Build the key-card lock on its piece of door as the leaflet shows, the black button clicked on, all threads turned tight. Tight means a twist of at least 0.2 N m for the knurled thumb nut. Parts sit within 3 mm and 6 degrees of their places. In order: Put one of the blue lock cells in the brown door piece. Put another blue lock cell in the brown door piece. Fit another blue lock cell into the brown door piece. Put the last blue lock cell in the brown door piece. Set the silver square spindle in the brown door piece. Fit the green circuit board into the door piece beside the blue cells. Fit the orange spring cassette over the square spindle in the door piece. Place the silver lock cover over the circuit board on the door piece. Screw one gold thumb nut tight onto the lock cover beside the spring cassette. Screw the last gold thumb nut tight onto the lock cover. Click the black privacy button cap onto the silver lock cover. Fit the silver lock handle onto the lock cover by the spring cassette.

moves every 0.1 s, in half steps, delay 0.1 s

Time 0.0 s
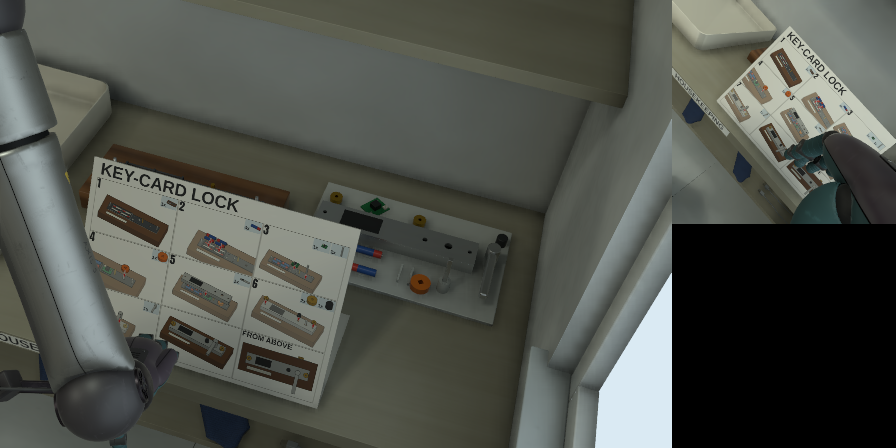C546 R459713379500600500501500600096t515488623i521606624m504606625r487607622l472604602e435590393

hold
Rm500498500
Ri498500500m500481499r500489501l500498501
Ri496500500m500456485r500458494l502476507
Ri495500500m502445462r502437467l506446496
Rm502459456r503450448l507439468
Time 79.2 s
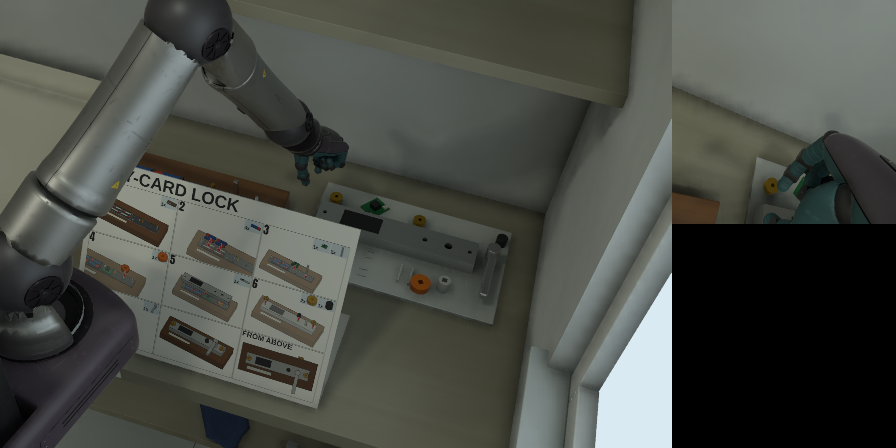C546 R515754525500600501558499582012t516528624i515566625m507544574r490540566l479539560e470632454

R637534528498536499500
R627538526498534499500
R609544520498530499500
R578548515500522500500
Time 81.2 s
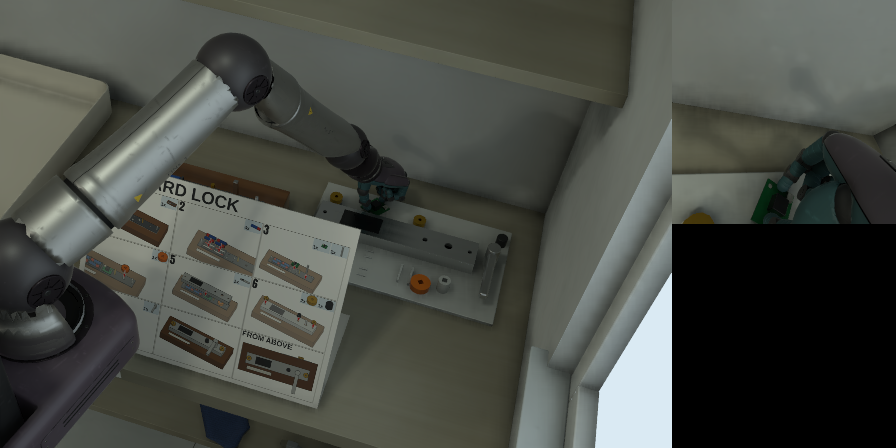C546 R544775531500600500578500563012t516528624i515566625m507544574r490540566l479539560e481659468

Ri500501500
Rt500505499i500497499m500500499r500500499l500501499
Rt500509498i501492498m500500497r500500497l501500497
Rt500510498i501491498l501501497
R499500497t500509498i501492498m500500497r500500497
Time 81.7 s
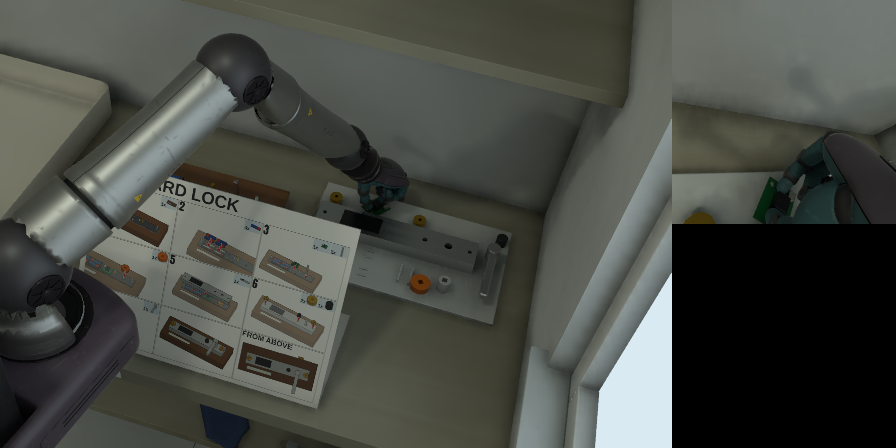C546 R544775531500600500578500563005t516533623i516562624m507544572r490540564l479539558e481659469

Rt501510497i501490497m500500497r500500497l501500498
Rt501510497i501489497m500500497l500500498
Rt502512496i502488496m500500497r500500497l500500498
Rt501512496m500500497l500500498
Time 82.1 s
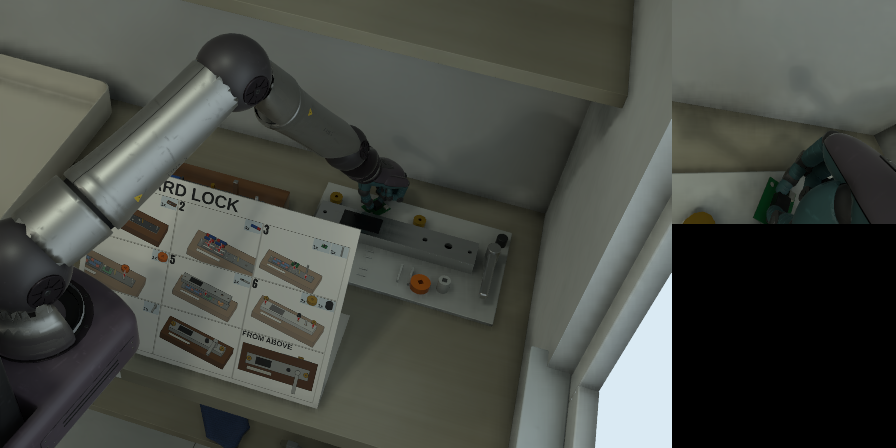C546 R544775531500600500578500563003t515535623i516561624m507544569r490540561l479540555e481659469

Ri502488496m500500497r500501497l500501498
R498496499m500500497l500501498
R498474499
R495450497500496500500m500501497r500501498l500501498
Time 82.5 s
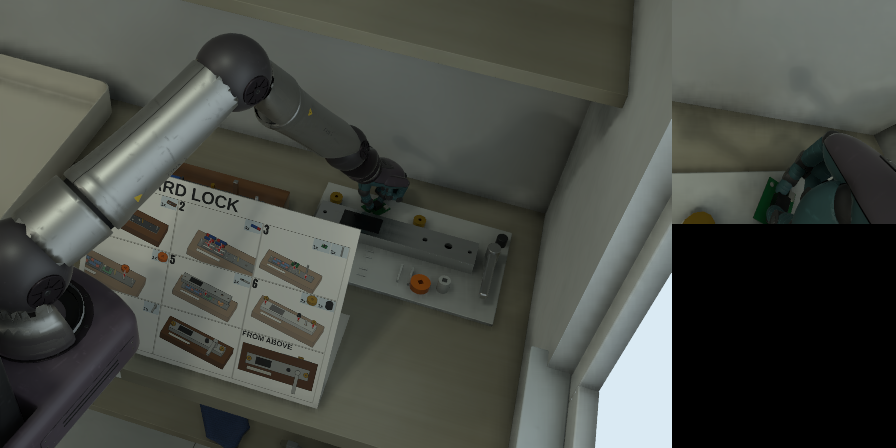C546 R544775531500600500578500563002t515535623i516561624m507544565r490541558l479541552e481659469

R475424496500482500500
R449416493500464500500
R423426490500444500500r499501499
R404442489500430500500
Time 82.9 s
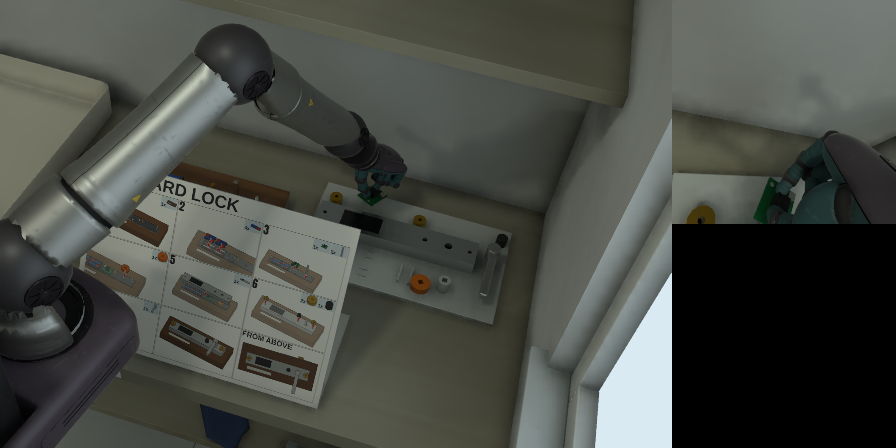C546 R540765530500600500571500571003t515535623i516561624m507545563r490542556l478541551e482652463

R393456488500420500500
R388462489502416501500
R388466489502416501500
R388466489502416501500
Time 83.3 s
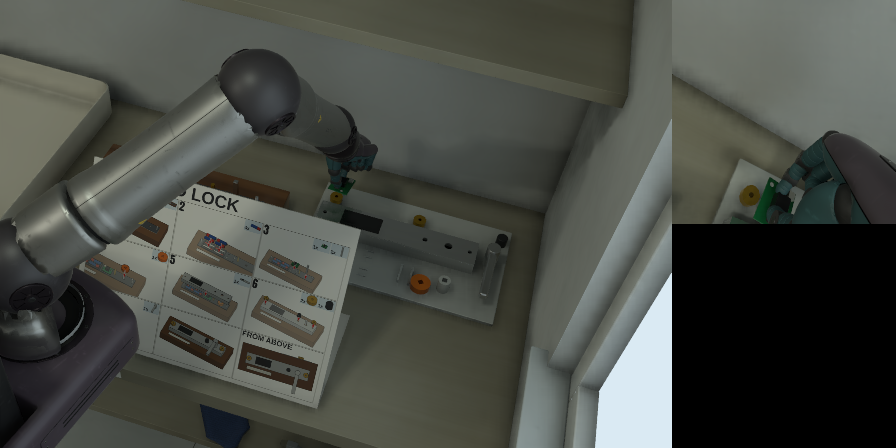C546 R523759529500600499537501593003t515535623i516561624m507545563r490542556l478541551e491647444

R389468488502416501500e567570388
R389468488502416501500
R389468488502416501500
R389468488502416501500
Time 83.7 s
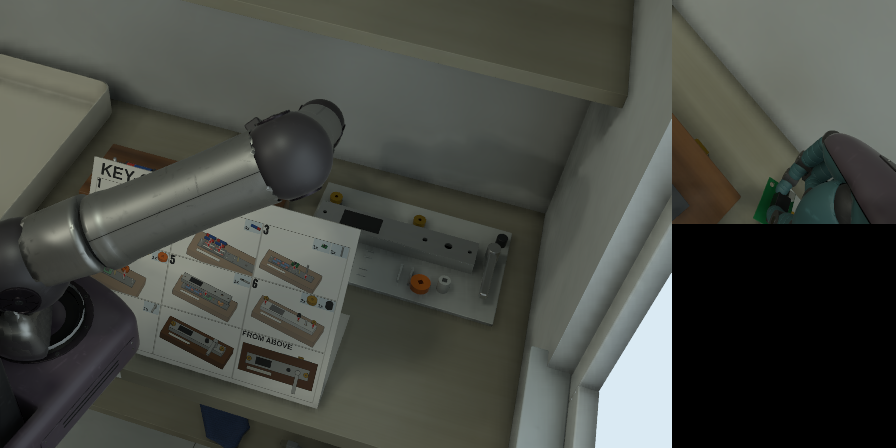C546 R506755527501600499493501600003t515535623i516561624m507545563r490542556l478541551e501655427

R387470487501416503500
R387472487501416503500
R387472487501416503500
R385474486501416503500
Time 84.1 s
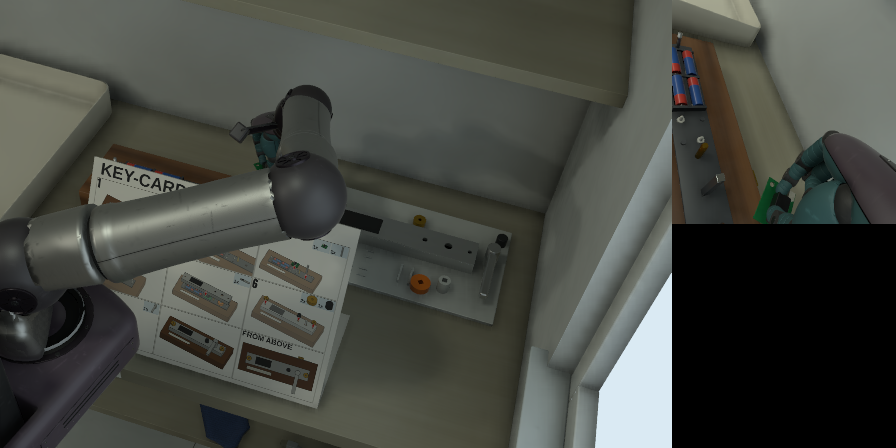C546 R489750525501600500451501587003t515535623i516561624m507545563r490542556l478541551e506664421

R385474486501416503500e509544534
R385478486500416500500e504540548
R387492487500418500500
R393512488500422500500
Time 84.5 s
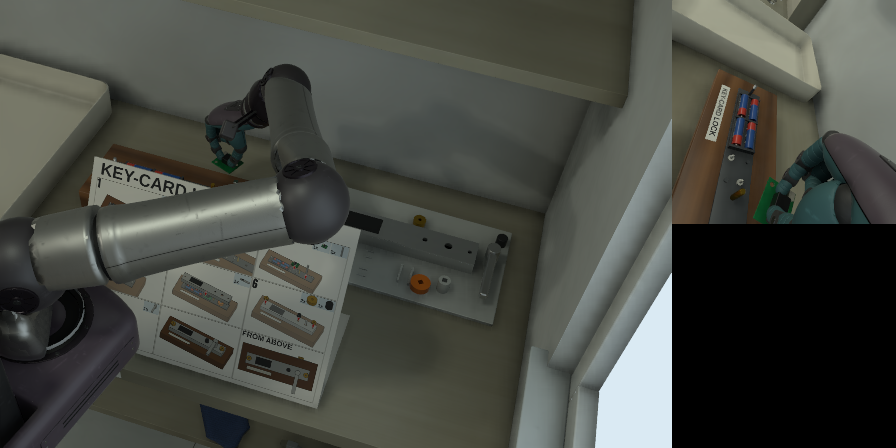C546 R472746523500600500418500557003t515535623i516561624m507545563r490542556l478541551e507671425

R421542491499442502500
R451566494499464502500
R478570495
R490560497
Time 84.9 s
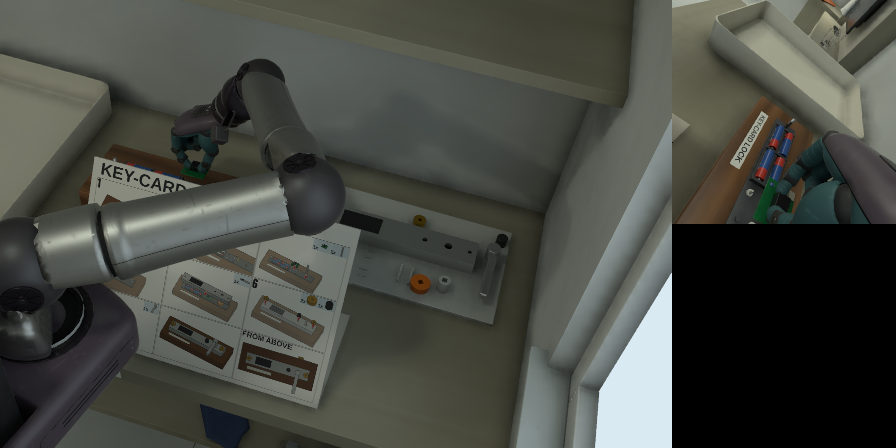C546 R460753522500600500404500529003t515535623i516561624m507545563r490542556l478541551e507677434

R496536498
hold
hold
hold
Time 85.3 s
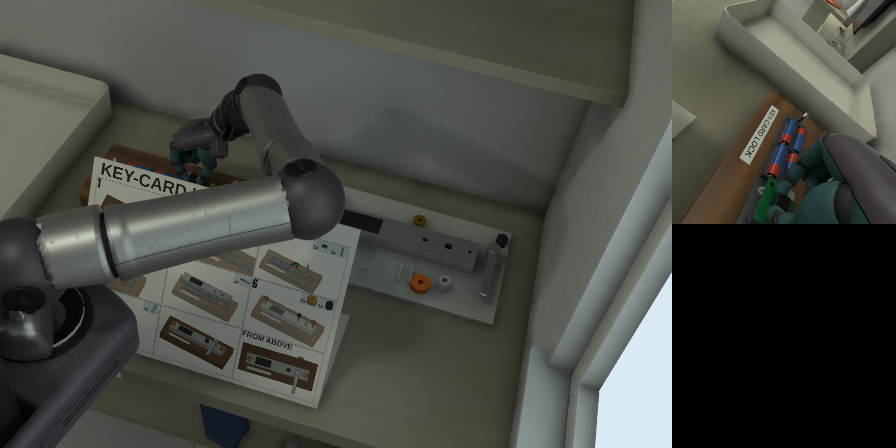C546 R459759522500600500404500528003t515535623i516561624m507545563r490542556l478541551e507681436

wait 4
R498498499
hold
hold
hold
R498502499501500498500
R499504497
R499508497500502496500
R499510497500504496500
